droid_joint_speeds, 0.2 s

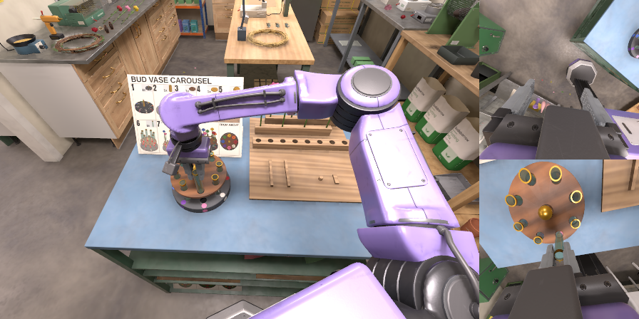R joints 111 25 73 97 -43 -96 121, 485 -50 170, 0 0 -100, -42 -91 0, 19. L joints 161 -17 -59 91 63 -115 -18, 374 453 443, 0 0 -100, 0 -100 0, 94. Torso joints 823. Base. Head -23 50. Camera 122 -29 635, 60 -25 -76, -38 -92 0

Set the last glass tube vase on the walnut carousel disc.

[-0.24, -0.01, -0.05, 0.02, -0.31, 0.19, -0.02, 0.85, 0.00, 0.00, 0.00, 0.01, 0.00, 0.01, -0.01, 0.00, 0.003, 0.000, 0.000, 0.00, 0.00, 0.00]
